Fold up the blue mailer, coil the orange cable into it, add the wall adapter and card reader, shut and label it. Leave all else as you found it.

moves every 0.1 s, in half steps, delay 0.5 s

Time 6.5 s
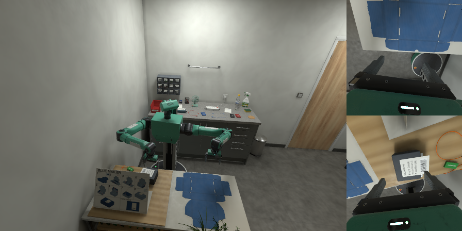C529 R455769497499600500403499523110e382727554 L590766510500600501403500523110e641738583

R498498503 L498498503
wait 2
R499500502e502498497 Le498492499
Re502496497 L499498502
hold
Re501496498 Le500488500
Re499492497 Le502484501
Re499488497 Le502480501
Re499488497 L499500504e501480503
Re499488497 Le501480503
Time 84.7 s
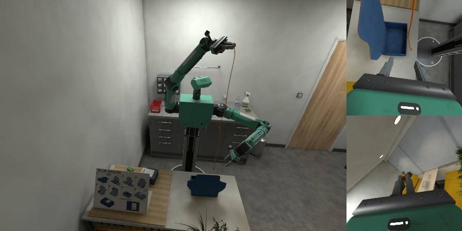C529 R582522489554495416432556452010e497598551 L608747489445583512521499598056e703695548

L448552530507510526500
L444540530507506519500e471544485
R497498505498500499500 L446530526504502512460
L466516515501500506460
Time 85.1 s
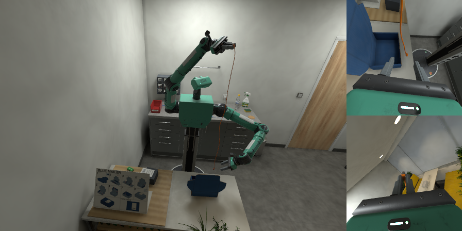C529 R582522489554495416432556452010e496598550 L601766495424558528534499594056e700708548

L484504509501500503460
L498498503500500500470
hold
hold
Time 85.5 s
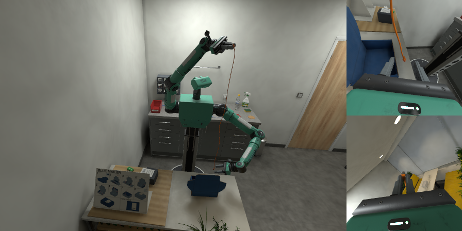C529 R582522489554494416432556452010e496599551 L591775500417545535539500592052e694718546

hold
hold
hold
hold
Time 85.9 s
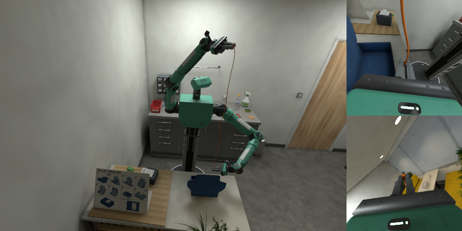C529 R582522489554494416432556452010e496599550 L589776501417544535539500592005e694719546

hold
hold
hold
hold
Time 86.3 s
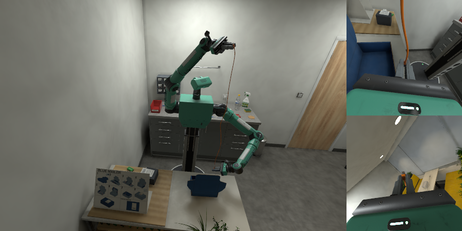C529 R582522489554494416432556452010e496599550 L589776501417544535539500592005e694719546

hold
hold
hold
hold
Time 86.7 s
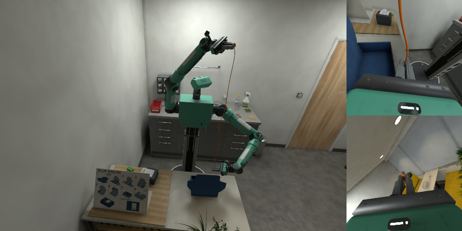C529 R582522489554494416432556452010e496599550 L589776501417544535539500592005e694719546

hold
hold
hold
hold
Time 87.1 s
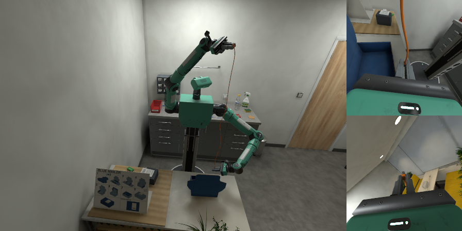C529 R582522489554494416432556452010e496599550 L589776501417544535539500592005e694719546

hold
hold
hold
hold
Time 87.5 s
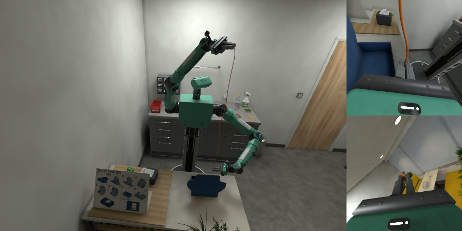C529 R582522489554494416432556452010e496599550 L589776501417544535539500592005e694719546

hold
R496508492503500507500 L491500482490496472500
R493520481507500512500 L482502462479494445500
R491530482507498514500 L479498449474490432500
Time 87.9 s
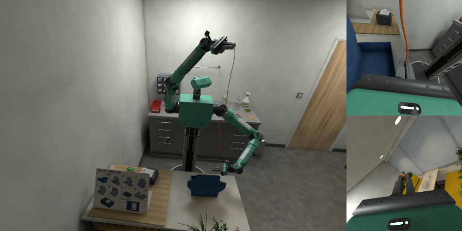C529 R582522489554494416432556452010e496599550 L589776501417544535539500592005e694719546

R486534488507496514500 L479500452475484433500
R485538494507496514500 L484498460479478438500e460452434
R489540498507496514500 L485498466483474440500e451458433
R492544497506496516500 L489496471489470449500e448472441
R492548494508496517500 L490496476492468458500e450480449
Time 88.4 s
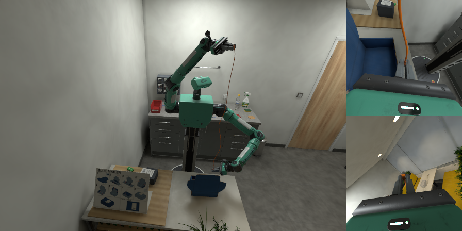C529 R582525486555499416429553454010e497599550 L587776496430565528536499593005e691712538

R491550492508498517500e491522477 L491498484496466471500e460490463
R492552490506498516500 L492498490498464482500
R492558487505498518500 L496498499501460491500
R492564487507500519500 L497494505501454498500
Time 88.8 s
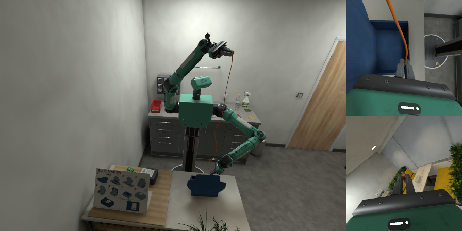C529 R579533483556509418425548454010e493602546 L584777487463592508520500598005e682703525

R491574484507500519500 L496490509499446502500
R493580481505498521500 L495486514498438503500
R491588474506498523500 L497486515498430503500
R491592474507498522500 L497484515498424503500e502508504
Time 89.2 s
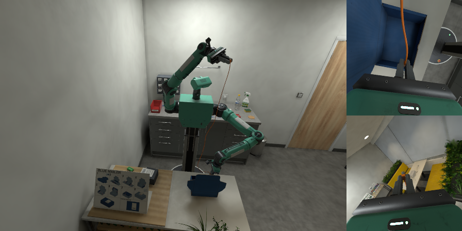C529 R578546480556521420420539454010e491606542 L582777484480598498491500600005e677702520

R491594474507498522500 L495484514498418503500
R492592476508496520500 L495486514498416503500
R492588480508496517500 L494490513498414503500
R491586482507496514500 L494492508499412502500
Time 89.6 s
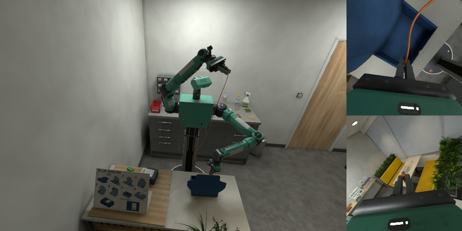C529 R577560476553531421416530455010e486611537 L582775485481598490456500590005e678704522

R488582485507498514500 L491498506507404500500e457526481
R490578486508498513500 L487500505516398498500e446528476
R491562492506498509500 L487504505521410502500e456526483
R492548494506500506500 L487504505522424507500
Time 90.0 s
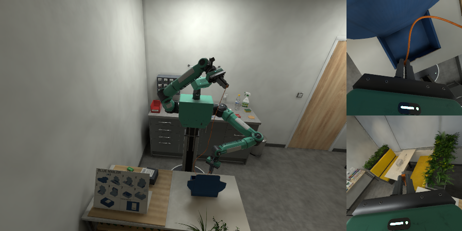C529 R576580470549543424413519455010e482619532 L582772488488597480414500551005e677708522

R494540498504500505500 L488504504520430509500
R497536501504500505500 L487504505522432510500
R494538498504498505500 L485506504520434516500
R492538494506498506500 L485508504518434520500e503526517
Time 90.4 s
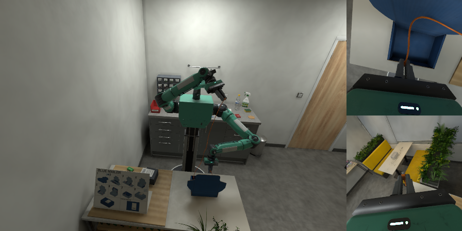C529 R575597466546551427412513454010e478625528 L580772488502599484401500485005e668713519

R492538494504498505500e496526485 L483510503517434521500e512524522
R492538497504500505500 L482508502515432524500e515528527
R489548498506500506500 L475514505514420533500e529540543
R488554497507500507500 L472518505511412541500e536548558
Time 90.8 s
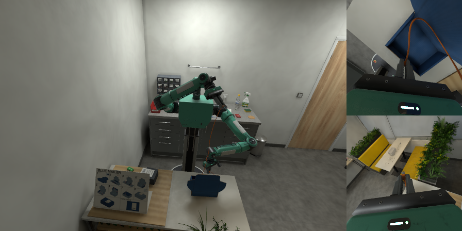C529 R574606464544555429412511455010e476629526 L578773489500600500421500439005e665719520

R483554496507500507500 L469522506507426536500e530546556
R482546498508500506500 L472524505503448528500
R475536498508500506500 L472526503500472514500
R468528498508500503500 L474530502498488506500
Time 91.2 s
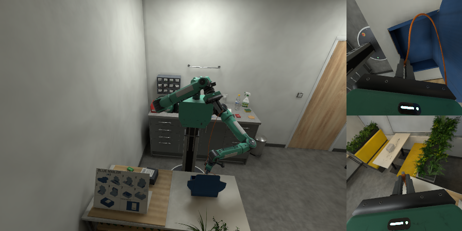C529 R573615462542559431412509454010e475633524 L574776489481598508459500409005e669725526

R462522499509502501500 L475534498
R458520501510504500500 L475540498
R454516503513506499500 L476546496500500500500
R449514504514508497500 L479550495
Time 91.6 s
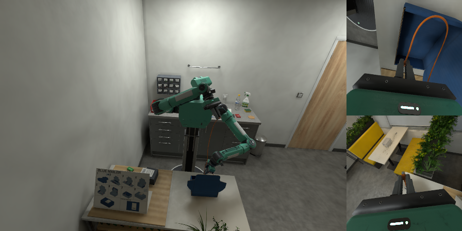C529 R570625461539565435411508454010e472638523 L568780490457590498506501400005e673734536

R447514503512510496500 L480556494
R447516503512510496500 L480558491499498502500e471520497
R451518505512510496500 L478560490
R458518505512510496500 L481558489
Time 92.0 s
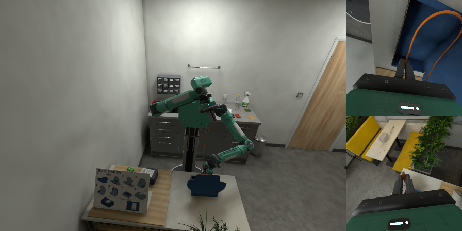C529 R562630460537569438410510457010e466640523 L563788488455589496509500400005e668738536

R473510504508508498500 L489538495
hold
R501498506
hold
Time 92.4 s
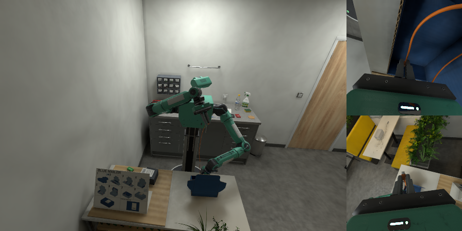C529 R552634460535574443408516464010e459643524 L559800486455589496510501400005e663743536

hold
hold
hold
R499498502
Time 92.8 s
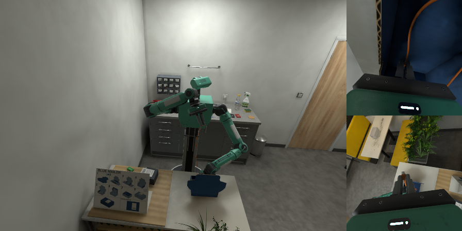C529 R547636460534576445407519469010e458644525 L557807485455589496510500400005e660745536

hold
hold
hold
hold
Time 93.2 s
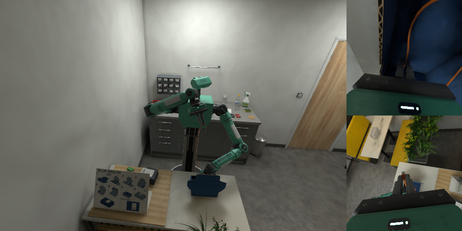C529 R547636460534576445407519469010e458644525 L557807485455589496510500400005e660745536

hold
hold
hold
hold
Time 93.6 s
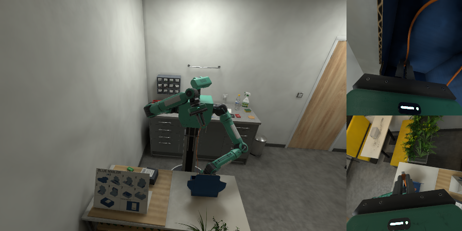C529 R547636460534576445407519469010e458644525 L557807485455589496510500400005e660745536

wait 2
R483508508505506496500 L501498503500500500515
R468520512509512494500 L503494502
R457526517513516492500 L511470505499500497500
R457528521516520491500 L523444506
R460528526517522490500 L538430509499500494500
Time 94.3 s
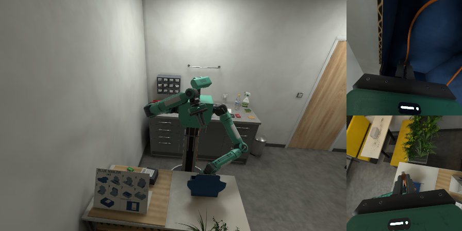C529 R547636460534576445407519469010e458644525 L557807485455589496510500400005e660745536

R465530530518524488500 L551428510501500491500e542458492
R470532530516528487500 L567428509502500487500
R473532530516530487500 L579430508503500485500
R479536527517532485500 L594432508503500481500
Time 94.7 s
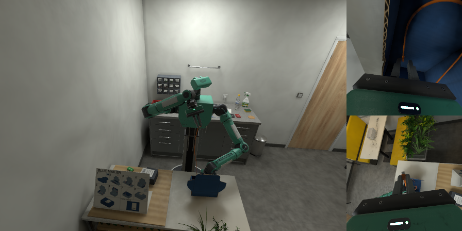C529 R540641463532579447405526481010e451647526 L560802485456589496510500400020e663743536

R488534525518534483500 L604434503502502479500
R499536526520536482500 L615438498502504479500e561438510
R508538527520538482500 L624444495503506481500e563436518
R516540526521544480500 L634446491502510482500e563434525
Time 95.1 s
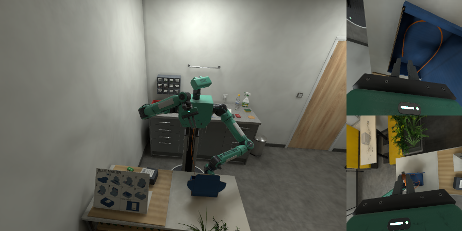C529 R533649469529582451407537507010e445651529 L575785487465594496510500400020e674733536

R524540526523550477500 L640448489502514482500
R531542526522554474500 L638450489501518484500
R534544525523558472500 L625452490500520486500
R536546525523562472500 L598458494501524488500
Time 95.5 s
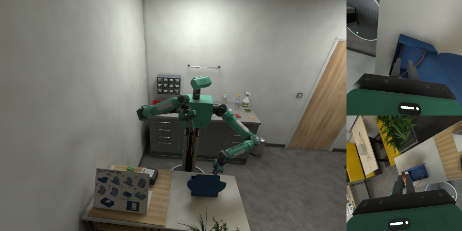C529 R533657474528585455419546536010e442655529 L600773486478598499507500400020e687721539

R535546519523564472500 L570462497500526493500
R534548514522566474500 L540468498501530496500
R535548509521568473500 L523470498499534497500
R534548504520570475500 L512470501498542499500
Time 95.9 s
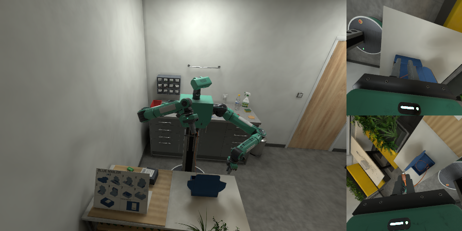C529 R539665478527587458444549567010e444658527 L624765484488599500495500400020e699708547

R537548499520570475500 L509470501500548500500
R541550494520574475500 L508472503500554500500
R544552491521580473500 L508474503500562500500e496486488
R545552487520584475500 L508476503500568500500
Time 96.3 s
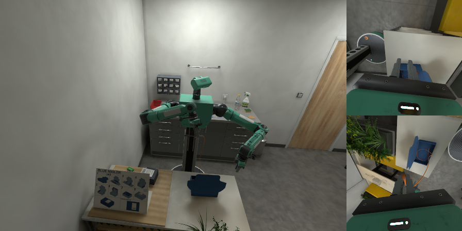C529 R548677480524589460498542591010e450661523 L635757483492600503470500405020e703703550

R543554486520584475500 L506478502501574498500
R539556488518584476500 L503482502501580498500
R531556490517582478500 L501482503500584500500
R523558494516580480500 L499484502500590500500
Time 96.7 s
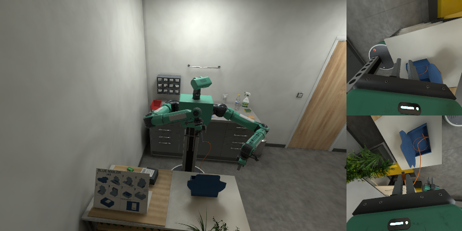C529 R557688478519590462553524582010e458666519 L637752483493600506434500425020e703700550

R514554497512572482500 L498488503500586500500
R506534499507546490500 L498492503500556500500
R501512503 L498496503500524500500
R498498503498504499500
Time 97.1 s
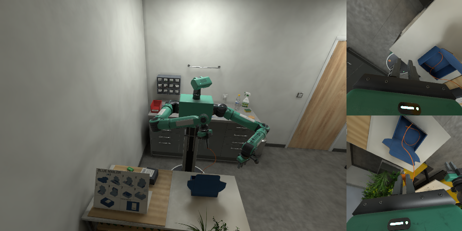C529 R565700475512593465592503539010e470672515 L639749483497600509404500473020e702699548

hold
R498498503500500500500
R498498503
hold
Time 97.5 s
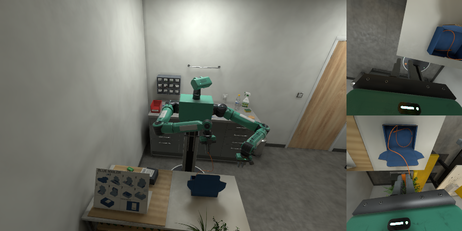C529 R567706474508594466599496512010e474676513 L639748483500600509400500507020e702699546

hold
hold
hold
hold
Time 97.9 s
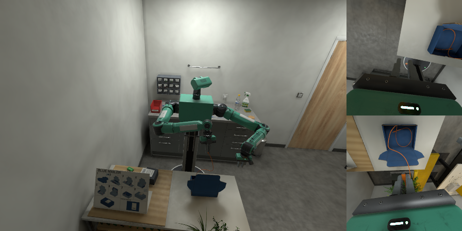C529 R567706474508594466599496512010e474676513 L639748483500600509400500507020e701699546

hold
R541454528498524489500
R585412553495546479500
R605396566492556476500
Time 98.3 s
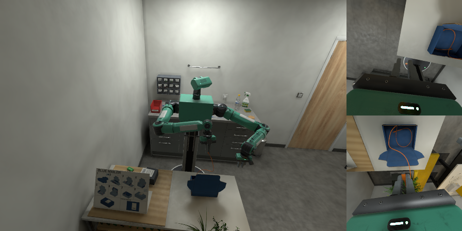C529 R567706474508594466599496512010e474676513 L639748483500600509400500506020e701699546

R597414560493554474500e582436500
R577432550496550473500e569438505
R558448539498548474500e554440510 L494496501
R537466527501546477500e539452510
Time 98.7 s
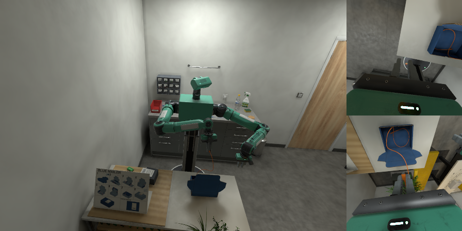C529 R574698479509593463599489496010e481672512 L638748483501600509400500506020e702699547

R522480517505544479500e529468507
R507502507508542481500e514502500
R496522499510542485500
R484548492514540490500
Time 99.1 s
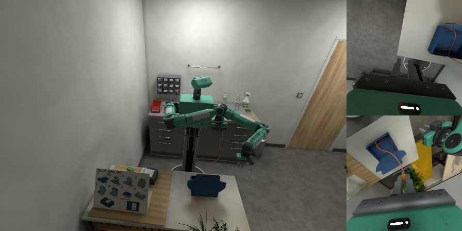C529 R592683489511589457588471462010e496659513 L639748483500600509400500506020e701699546

R476566489516538494500
R468582486518536495500
R465588484517534497500
R463590483514530497500
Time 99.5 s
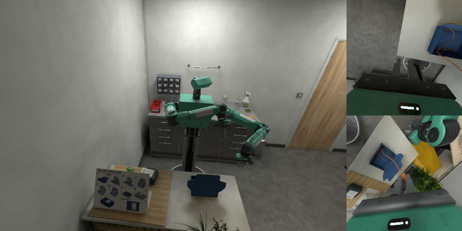C529 R595683490509590458567463436010e500657514 L639748483500600509400500506020e701699546

R462586484511526498500
R454582483508520498500
R448570484508516498500
R461542490
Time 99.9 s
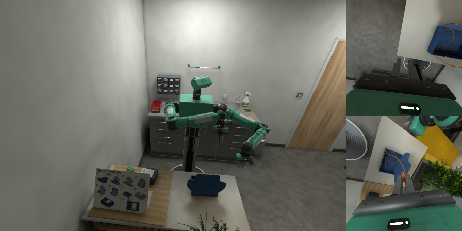C529 R589701486502595469544471415010e497668512 L639748483500600509400500506020e701699546

hold
hold
hold
R501498503
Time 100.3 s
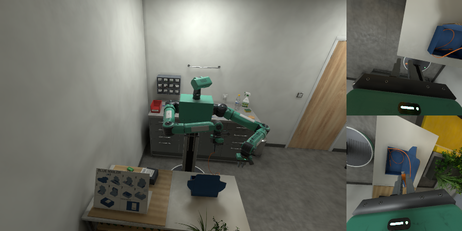C529 R581716483499597474532476408010e490678511 L639748483500600509400500506020e701699546

hold
hold
hold
hold
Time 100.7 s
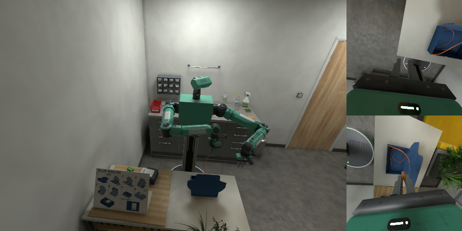C529 R579718482499597475531476408010e489680511 L639748483500600509400500506020e702699547

hold
hold
hold
hold
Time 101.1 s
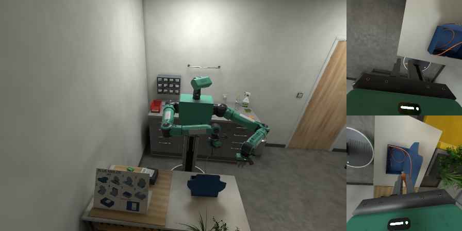C529 R579718482499597475531476408010e489680511 L639748483500600509400500506020e701699546

hold
hold
hold
hold
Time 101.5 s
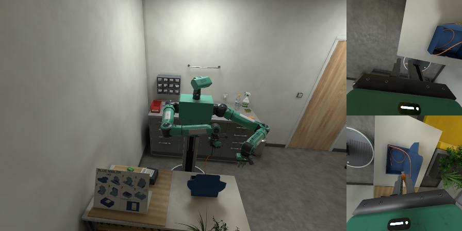C529 R579718482499597475531476408010e489680511 L639748483500600509400500506020e701699546

hold
R455450470497506491500
R413402439495510482500
R393388426494512477500
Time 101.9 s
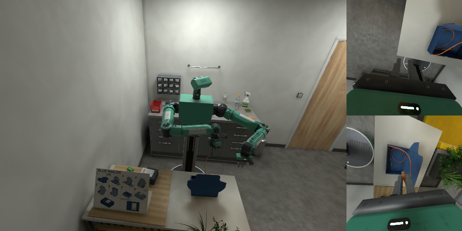C529 R579718482499597475531476408010e489680511 L639748483500600509400500506020e701699546

R401404433493512478500
R414420437492512480500
R430434446493510481500
R443452456494510484500
